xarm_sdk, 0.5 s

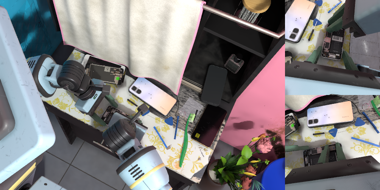R 493 -290 19, 53 0 -85, -2 -100 -1, 22. L 475 -199 20, -1 -59 -80, -100 4 -1, 66. Camera 147 -414 1163, 36 12 -93, 46 -89 7
right.set_servo_cartesian([492.7, -290.3, 19.5, -179.1, -31.8, -1.8])
right.set_gripper_position(170)
left.set_servo_cartesian([474.7, -199.0, 19.7, -179.2, -36.4, -92.7])
left.set_gripper_position(512)

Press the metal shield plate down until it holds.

right.set_servo_cartesian([492.6, -289.7, 24.3, -178.9, -31.7, -1.9])
right.set_gripper_position(174)
left.set_servo_cartesian([474.7, -199.6, 19.7, -179.1, -36.5, -92.8])
left.set_gripper_position(452)
